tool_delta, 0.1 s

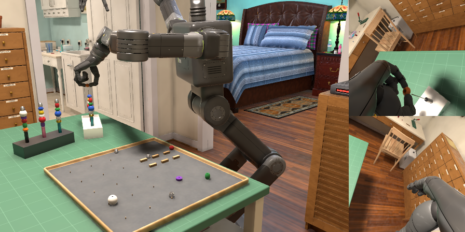R -382 -55 1680, 0 100 0, -97 0 -26, 96, tips 15 -12 123, 21 106 124, 4 106 125, -13 107 122, -28 104 102. L -353 260 1317, 1 100 -1, 100 -1 -9, 5, tips 18 -33 106, 19 -60 107, 7 -45 63, -10 -42 56, -21 -41 51. Base. Camera 423, 0 28 96, 100 1 0

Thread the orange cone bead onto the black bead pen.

R500500500500500500500 L500500503500500500495t500497498i500504498m500500500r500500500l501500500 B500500500
